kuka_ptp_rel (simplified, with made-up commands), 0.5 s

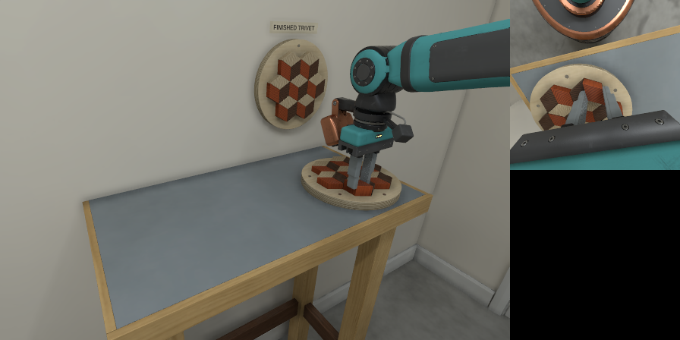R joints -12 -22 126 0 77 -3, 416 73 51, 0 0 -100, -25 97 0, 29. Camera -51 461 342, 85 -28 -44, -30 -95 2

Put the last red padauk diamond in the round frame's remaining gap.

PTP_REL {A1 0.03, A2 0.08, A3 0.16, A4 0.02, A5 -0.13, A6 -0.04}
GRIP(43.8)
